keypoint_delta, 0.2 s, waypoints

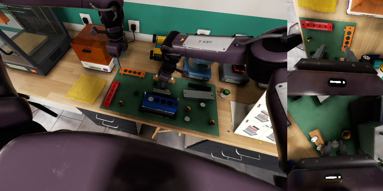R 125 558 412, 0 100 -1, -49 0 -87, 24. L -115 413 450, 0 100 0, 24 0 97, 66. Base. Camera 1359, 0 86 51, 100 0 0

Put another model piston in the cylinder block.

R500477500497499492505499507 L500500500 B500500500
